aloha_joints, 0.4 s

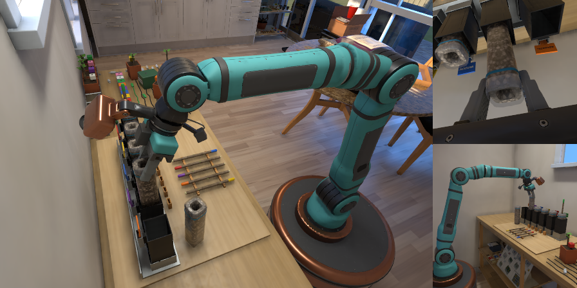R joints -17 9 82 1 64 -2, 810 233 1051, 40 14 -90, -33 95 0, 41. Camera 696 626 1490, -9 -74 -67, -100 5 8
[-0.296, 0.156, 1.431, 0.020, 1.112, -0.041, 0.37]

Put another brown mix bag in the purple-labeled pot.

[-0.295, 0.155, 1.569, 0.022, 0.976, -0.045, 0.35]
